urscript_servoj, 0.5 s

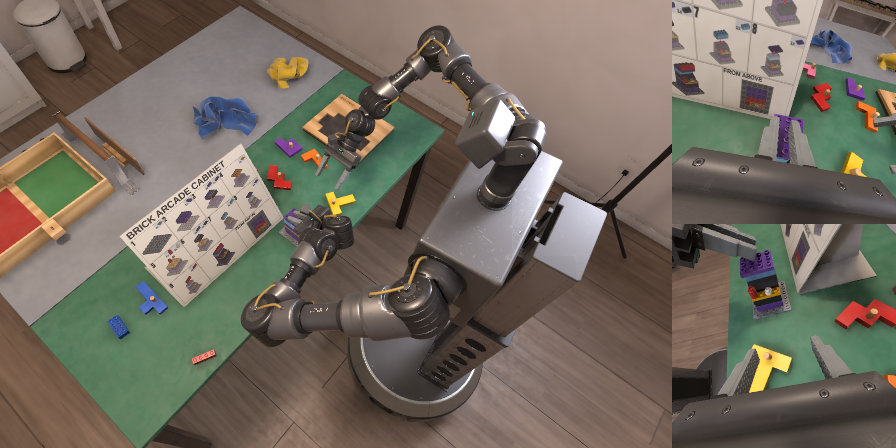R joints 89 38 -124 103 -14 8 -109, 522 -107 95, 9 70 -70, 99 -13 0, 72. L joints 55 28 -86 124 -27 -90 -70, 519 84 121, 83 -10 -55, -12 -99 0, 15. Torso joints 715. Base. Camera 67 609 1297, 25 -43 -87, -84 -55 3
servoj([1.5604, 0.6547, -2.1611, 1.7942, -0.2435, 0.1401, -1.9080]) # right
rq_move(87) # right
servoj([0.9525, 0.4877, -1.5040, 2.1627, -0.4704, -1.5707, -1.2284]) # left
rq_move(221) # left
set_torso([0.715])
set_base([0.000, 0.000, 0.0000])

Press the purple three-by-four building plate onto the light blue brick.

servoj([1.5600, 0.6546, -2.1612, 1.7934, -0.2432, 0.1408, -1.9084]) # right
servoj([0.9886, 0.4813, -1.5600, 2.1462, -0.4945, -1.5605, -1.1540]) # left
rq_move(237) # left
